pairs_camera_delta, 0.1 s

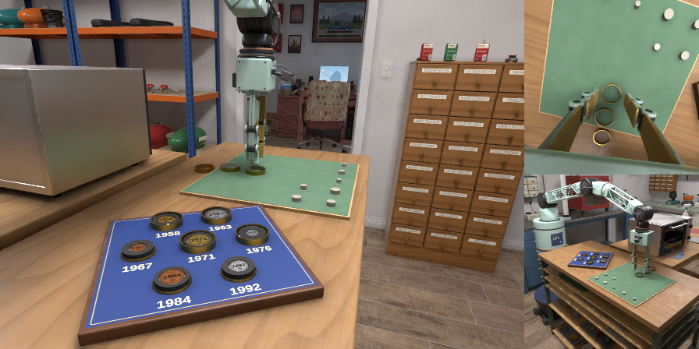R -18 -62 905, -3 95 31, -18 30 -94, 65. Base. Camera 1155, 2 -95 -31

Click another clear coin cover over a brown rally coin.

position x=+0 y=+4 z=+3 rotation rx=+0.1 ry=+0.0 rz=+0.0 | base forward=+0 left=+0 turn_left=+0.0
